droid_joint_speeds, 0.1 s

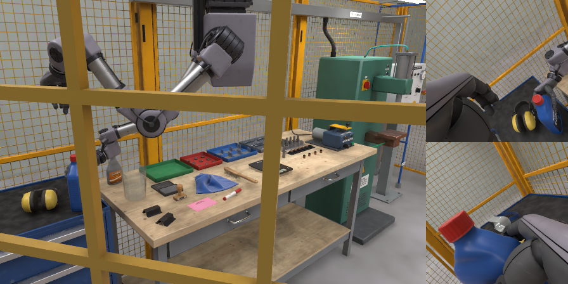R joints 28 -5 46 79 -43 -20, 608 5 193, 4 93 -36, 100 -4 1, 53, tips 16 12 125, 23 80 126, 5 80 125, -14 79 122, -34 78 109. L joints 41 7 106 45 -112 -31, 576 196 517, 9 -7 -99, -53 84 -11, 49, tips 15 -15 124, 23 -78 125, 5 -79 125, -11 -40 66, -27 -38 59. Torso joints 790. Base. Camera 240 1313 731, -14 -94 -30, -99 15 1

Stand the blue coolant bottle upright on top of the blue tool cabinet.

[-0.01, 0.00, 0.01, -0.01, 0.00, 0.01, 0.44, 0.000, 0.000, 0.000, 0.000, 0.000, 0.000, 0.000, 0.000, 0.000, 0.000, 0.000, 0.000, 0.000, 0.000, 0.000, 0.00, 0.00, 0.00, 0.00, 0.00, 0.00, 0.49, 0.000, 0.000, 0.000, 0.000, 0.000, 0.000, 0.000, 0.000, 0.000, 0.000, 0.000, 0.000, 0.000, 0.000, 0.000, -0.001, 0.000, 0.000, 0.00]
